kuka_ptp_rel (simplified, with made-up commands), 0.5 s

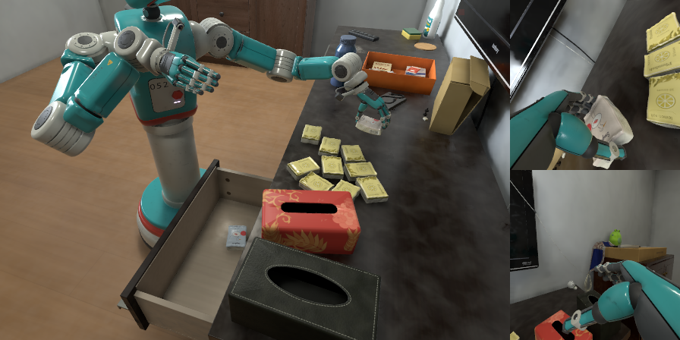R joints 89 26 -49 131 21 -79 106, 423 30 810, 45 78 -43, 87 -28 41, 63, tips 10 -8 81, 14 69 82, 3 70 83, -8 70 80, -19 69 68. L joints 21 59 24 82 48 -62 7, 393 470 581, 14 8 -99, -88 -44 -16, 62, tips 10 5 81, 14 -67 83, 2 -67 83, -8 -63 80, -19 -62 71. Torso joints 18. Camera 882 -124 1022, -68 34 -65, 45 89 0

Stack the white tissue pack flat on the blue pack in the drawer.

R: PTP_REL {A1 -12.04, A2 14.58, A3 -6.14, A4 3.14, A5 -4.91, A6 18.77, A7 -8.01}
L: PTP_REL {A1 -11.37, A2 -8.72, A3 1.72, A4 30.89, A5 -5.66, A6 -1.65, A7 5.06}
L: GRIP(57.6)
L: SET_little({little_x 0.1, little_y 1.2, little_z -0.1})
